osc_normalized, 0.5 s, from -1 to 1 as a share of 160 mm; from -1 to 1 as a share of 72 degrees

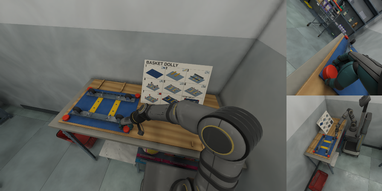R 307 331 911, 3 6 -100, 1 100 6, 29, tips 12 17 104, 21 59 105, 5 59 104. Base. Head 11 45. Camera 18 174 1496, 69 14 -71, 19 -98 0

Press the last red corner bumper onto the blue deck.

[0.005, -0.009, -0.061, 0.000, 0.000, 0.000, 0.69, 0.025, 0.073, -0.089, -0.005, -0.041, -0.027, -0.005, -0.051, -0.036, 0.000, 0.000, 0.000, 0.000, 0.000]
